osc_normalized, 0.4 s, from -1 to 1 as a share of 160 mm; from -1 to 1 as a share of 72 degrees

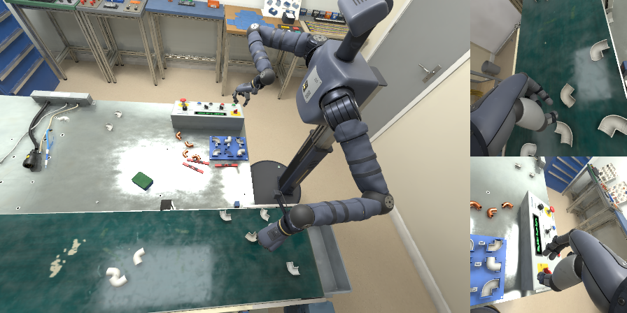R 400 -105 277, -1 2 -100, 91 -42 -1, 31, tips 15 24 125, 24 70 126, 7 70 125, -10 40 66, -21 40 59. L 292 582 224, -17 -13 -98, -83 -52 21, 5, tips 15 -33 124, 15 -61 125, 6 -44 74, -9 -40 66, -21 -39 60. Base. Camera 507 752 1011, -9 -56 -83, -99 -2 13

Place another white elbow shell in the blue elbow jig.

[0.000, 0.000, 0.000, 0.000, 0.000, 0.000, 0.35, 0.000, 0.000, 0.000, 0.000, 0.000, 0.000, 0.000, 0.000, 0.000, 0.000, 0.000, 0.000, 0.000, 0.000, 0.000, -0.536, 0.455, -0.070, 0.003, 0.009, 0.173, 0.90, 0.000, 0.000, 0.000, 0.000, 0.000, 0.000, 0.000, 0.000, 0.000, 0.000, 0.000, 0.000, 0.000, 0.000, 0.000, 0.000, 0.000, 0.000]
